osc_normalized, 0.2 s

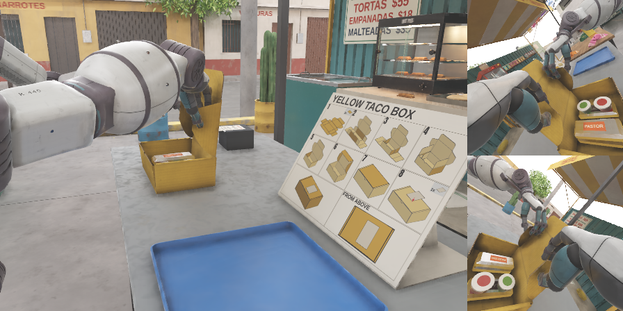R 720 -92 198, 28 36 -89, 40 79 46, 34, tips 21 31 152, 30 83 152, 6 89 153. L 719 94 196, 29 -34 -89, -44 78 -44, 18, tips 22 -43 149, 29 -77 152, 6 -86 153. Base. Camera 465 -1042 374, 33 90 -28, 94 -35 0

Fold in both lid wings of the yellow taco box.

[0.018, 0.162, 0.000, 0.027, -0.002, 0.199, 0.16, -0.008, -0.128, 0.028, 0.006, 0.097, 0.019, 0.000, 0.047, 0.014, 0.017, -0.156, -0.005, -0.025, 0.008, -0.203, 0.15, -0.009, 0.186, 0.035, 0.000, -0.118, 0.020, -0.003, -0.073, 0.013, 0.000, 0.000, 0.000]
